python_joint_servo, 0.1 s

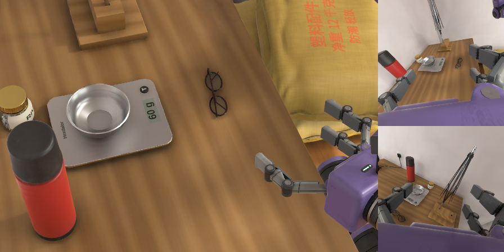R joints 34 87 66 117 -87 85 15, 496 -373 1331, 90 28 -34, 31 -95 7, 128. L joints 47 58 27 128 -69 69 -22, 498 136 1142, 33 -91 -23, -94 -33 -7, 128. Torso joints 348. Camera 833 571 1885, -21 -54 -81, -95 30 5
right.servo_j([0.599, 1.513, 1.155, 2.045, -1.518, 1.489, 0.257])
right.gripper.move(0.128)
left.servo_j([0.812, 1.013, 0.467, 2.234, -1.208, 1.203, -0.391])
left.gripper.move(0.128)
torso.move(0.348)

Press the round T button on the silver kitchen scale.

right.servo_j([0.599, 1.512, 1.154, 2.045, -1.519, 1.489, 0.255])
left.servo_j([0.833, 1.039, 0.410, 2.254, -1.266, 1.168, -0.330])
left.gripper.move(0.088)
